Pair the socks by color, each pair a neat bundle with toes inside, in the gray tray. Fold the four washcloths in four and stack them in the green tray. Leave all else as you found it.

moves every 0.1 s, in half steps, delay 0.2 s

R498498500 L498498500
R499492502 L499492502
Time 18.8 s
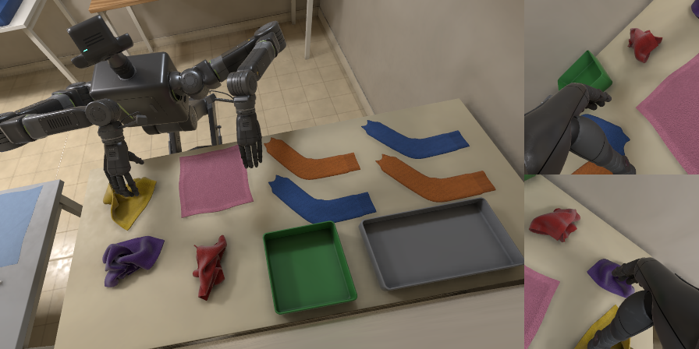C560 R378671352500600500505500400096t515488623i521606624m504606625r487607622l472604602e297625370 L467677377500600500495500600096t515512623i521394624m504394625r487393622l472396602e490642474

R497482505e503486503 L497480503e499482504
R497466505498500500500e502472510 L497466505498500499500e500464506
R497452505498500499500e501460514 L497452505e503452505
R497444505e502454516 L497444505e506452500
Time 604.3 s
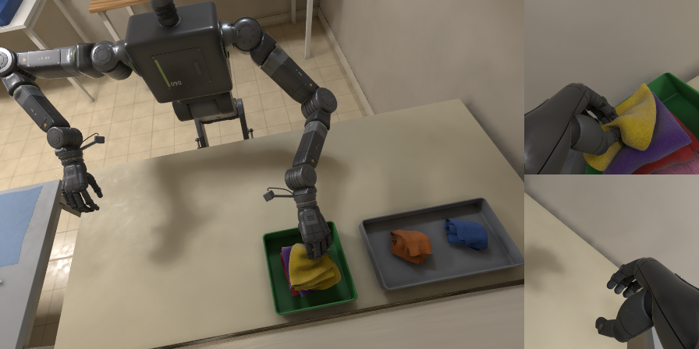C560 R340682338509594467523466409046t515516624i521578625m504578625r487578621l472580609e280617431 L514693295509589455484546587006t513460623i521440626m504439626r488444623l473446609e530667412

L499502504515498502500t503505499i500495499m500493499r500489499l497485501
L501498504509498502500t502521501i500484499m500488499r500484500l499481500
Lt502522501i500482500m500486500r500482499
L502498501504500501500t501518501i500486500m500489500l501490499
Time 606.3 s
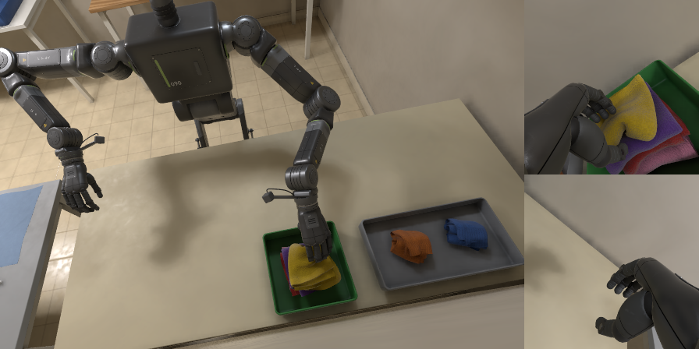C560 R340682338509594467523466409046t515516624i521578625m504578625r487578621l472580609e280617431 L513692297506597475481526595048t515485624i521422625m504422625r487421621l473419609e531660407

L500460506
L495456512
L490452519
L484448527
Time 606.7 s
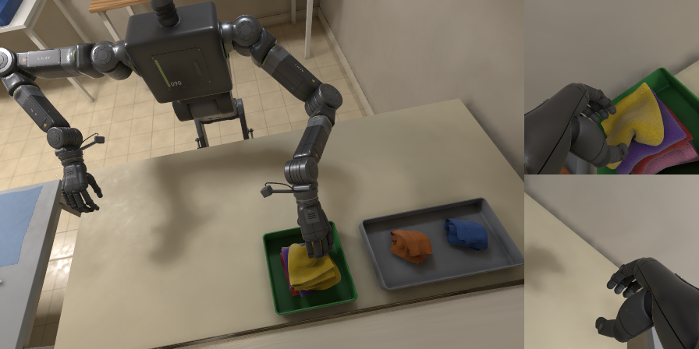C560 R340682338509594467523466409046t515516624i521578625m504578625r487578621l472580609e280617431 L513685298506597475481526595048t515485624i521422625m504422625r487421621l473419609e532658407

L479446532
L478446534
L478450534
L483458529
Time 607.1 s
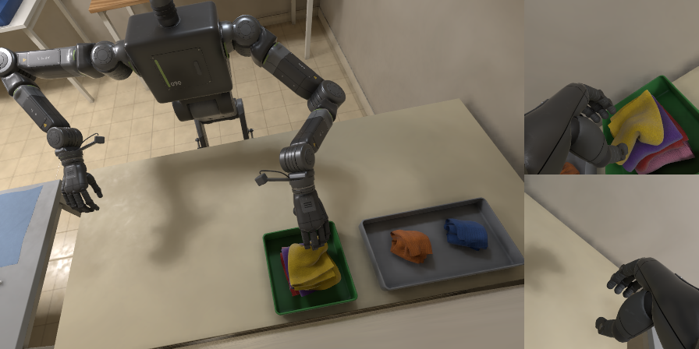C560 R340682338509594467523466409046t515516624i521578625m504578625r487578621l472580609e280617431 L510675303506597475481526595048t515485624i521422625m504422625r487421621l473419609e534655408

L487466522
L495482512
hold
L500498500
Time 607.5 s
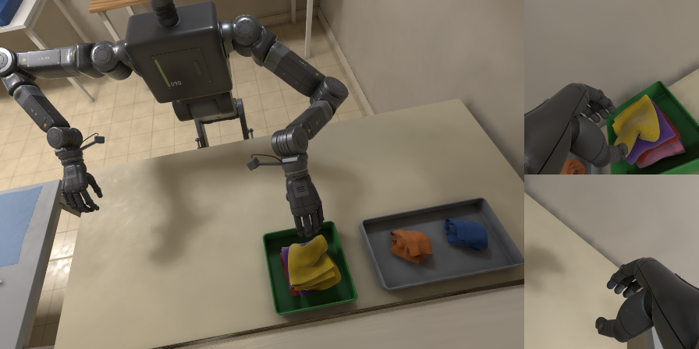C560 R340682338509594467523466409046t515516624i521578625m504578625r487578621l472580609e280617431 L506666309506597475481526595048t515485624i521422625m504422625r487421621l473419609e536653408

hold
hold
hold
L502502500500506498500t500497500i500503500m500502500r500503500l500502500
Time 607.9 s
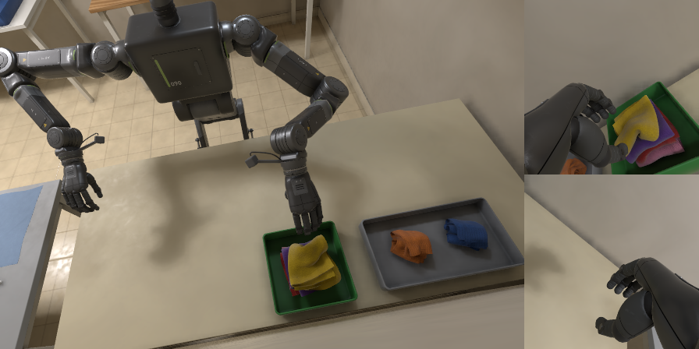C560 R340682338509594467523466409046t515516624i521578625m504578625r487578621l472580609e280617431 L505666309506597475481526595048t515485624i521422625m504422625r487421621l473419609e536653408

L503504497499512496500t500495500i500502500m500501500l500503500
L505506497500518494500t501485498i500507499m500503500
L505508497500520494500t500498500i500501500m500500501
L505508495500524492500t499503500m500502500e511488510
L505510495500526492500m500501500
